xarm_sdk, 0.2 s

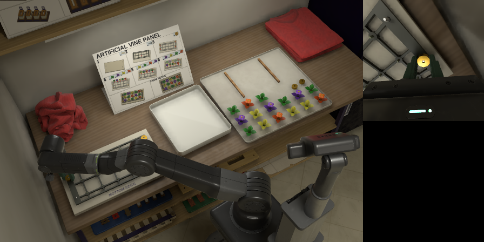R 585 542 46, 0 0 -100, 64 77 0, 25. Base. Camera -438 561 1520, 53 -30 -79, -55 -84 -5
arm.set_servo_cartesian([584.8, 542.1, 45.5, 179.9, -0.1, 139.9])
arm.set_gripper_position(195)
base.move(0.0, 0.0, 0.0)

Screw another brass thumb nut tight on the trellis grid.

arm.set_servo_cartesian([584.6, 541.4, 45.3, 180.0, 0.0, 111.9])
arm.set_gripper_position(151)
